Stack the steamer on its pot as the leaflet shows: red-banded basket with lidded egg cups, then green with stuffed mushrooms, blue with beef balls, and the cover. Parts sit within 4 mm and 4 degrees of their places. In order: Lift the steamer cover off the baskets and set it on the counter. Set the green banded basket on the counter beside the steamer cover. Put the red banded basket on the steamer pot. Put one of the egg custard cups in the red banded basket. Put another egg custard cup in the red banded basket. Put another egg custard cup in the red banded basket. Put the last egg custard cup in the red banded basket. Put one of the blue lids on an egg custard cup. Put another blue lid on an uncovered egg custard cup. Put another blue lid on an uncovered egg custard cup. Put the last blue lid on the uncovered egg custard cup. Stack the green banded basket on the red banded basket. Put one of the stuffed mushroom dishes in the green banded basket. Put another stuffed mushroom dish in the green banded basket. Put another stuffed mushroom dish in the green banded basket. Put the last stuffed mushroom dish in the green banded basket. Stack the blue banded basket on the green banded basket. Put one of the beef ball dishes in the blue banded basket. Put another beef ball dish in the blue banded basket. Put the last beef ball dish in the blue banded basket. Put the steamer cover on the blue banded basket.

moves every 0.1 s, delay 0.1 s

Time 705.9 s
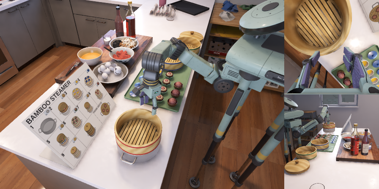C543 R503658403497600499446500584070e540627481

R498520555
R498524554501499499500
R498524553
R499523553
R498523554500500498500
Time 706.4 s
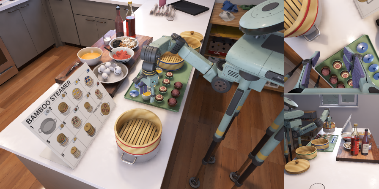C543 R503667431498600500446499584070e545634507

R498522550
R498519544
R500514531
R500507518
R500504508
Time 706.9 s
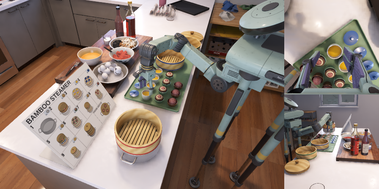C543 R502678455500600499446501584070e554642525

R499502504
R500501503
R500500502501500500500
hold
hold
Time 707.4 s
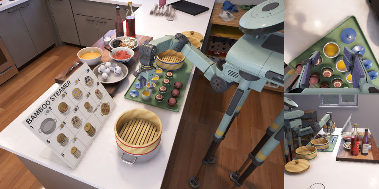C543 R502679458500600500446500584070e555643526

hold
R500505500
R500510500
R500517500
R500521500
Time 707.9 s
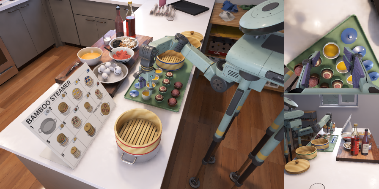C543 R502681457500600500446499584070e555644527

R500519500
R500513500500499500480
R500507499
R500503499
R500501500
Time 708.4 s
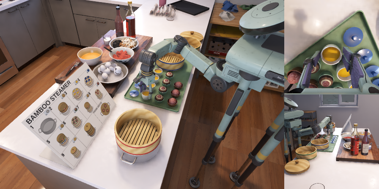C543 R502689457500600500445500583061e555647528

hold
hold
R500500500500500500493
R500495500
R500490500e499499498
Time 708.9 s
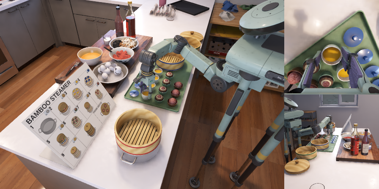C543 R502689457500600500445500583056e555648528

R500486500
R500487500
R500491500
hold
hold
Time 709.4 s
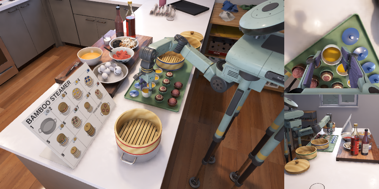C543 R502683457500600500445500583056e555646527

hold
R500497495
R500492488
R501485477
R501478467
R501473459
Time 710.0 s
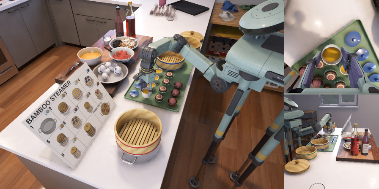C543 R502679451500600500445500583056e552643523

R501471456
R502470453
R502470453
R502470452
R501472452
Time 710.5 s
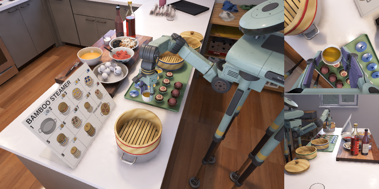C543 R503664427500600501445500583056e544633504

R502474451
R502477450
R502483448
R501491447
R501502448
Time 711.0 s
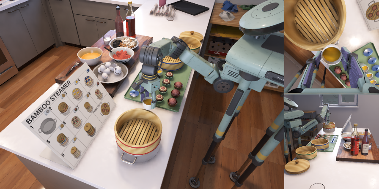C543 R503652401500600501445500583056e540626479

R501513454
R501527468
R500536481
R500536492499500500500
R500529496
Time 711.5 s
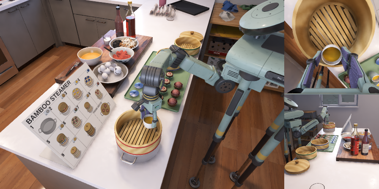C543 R503663384500600501445499583056e537629462

R500518499
R500512500500500500510
hold
R500502500
hold
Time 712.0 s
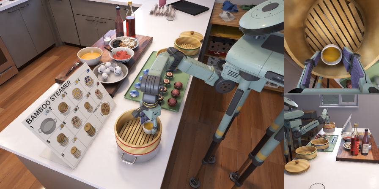C543 R503671383500600500445500583067e535633464

hold
hold
R500493500
R500485501500499500500
R500472506500498500500
R501464513500496500500
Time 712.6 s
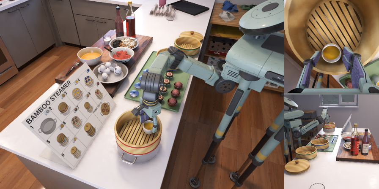C543 R503667383500600500444500583067e536632464

R501467524500492500500
R502479536500488500504
R502493549500484500500e500503545
R502504554500482499500
R502511557500481499500
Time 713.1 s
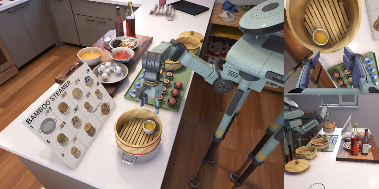C543 R505656401499600499429500570071e539628475

R503514556501481499500
R503516556501481499500
R502518555501481499500
R502519555500482499500e515515549
R503519555500482499500e522510549
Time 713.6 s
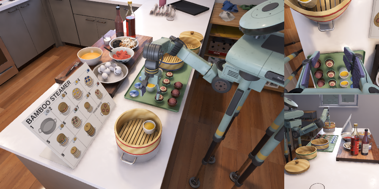C543 R506663429500600500409500542071e542636502

R503518556501481500500e524511546
R503518555501481500500e528509543
R503518554500482499500e531508541
R503518555500482499500e535504538
R502517552501483500500e533504532
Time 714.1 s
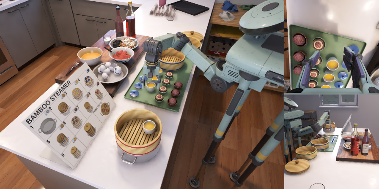C543 R508672455500600499401500514071e556641526

R502514545501485500500e532498525
R502510531500489499500e523498517
R501506519500493499500
R500503508
R500502504501499500500
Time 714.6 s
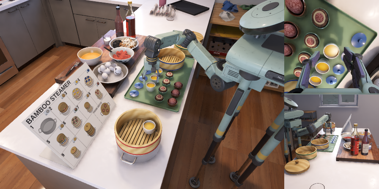C543 R509679475500600499401500490071e569642538

R500501503
hold
R500500501500500500500
hold
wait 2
R500504500
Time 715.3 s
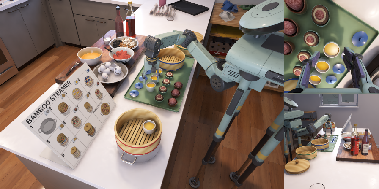C543 R510679476500600500401500489071e570643538

R500509499
R500517499
R500521499
R500519500
R500514500500500500480
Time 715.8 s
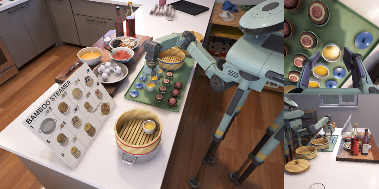C543 R509686476500600500401500489071e570645539

R500507499
R500503500
hold
hold
hold
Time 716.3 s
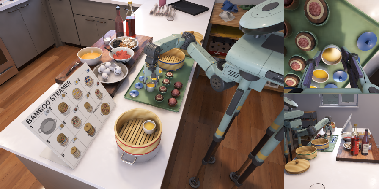C543 R510689476500600500401500489057e570647540

R500500500500500500493
R500495500
R500490500
R500486500500500501504
R500487499
R500492500
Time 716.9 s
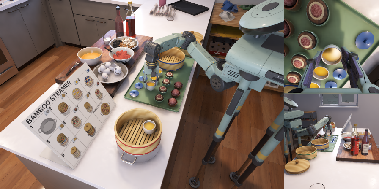C543 R510685476500600500401500489056e570646539

R500496500
hold
hold
R500500500
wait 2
R499497494
R499493486
